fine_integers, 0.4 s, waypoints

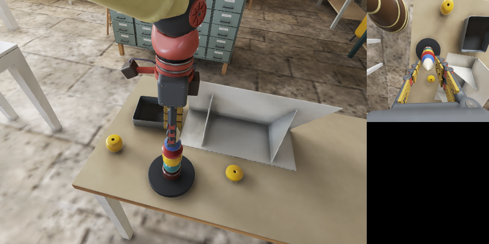R 560 -455 227, -1 0 -100, 100 -1 -1, 45. Camera 255 -461 604, 67 -4 -74, 1 -100 6
56022,-45511,22675,-22336,-22047,73,4477

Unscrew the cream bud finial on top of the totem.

56247,-45593,22663,-22387,-22097,88,1978
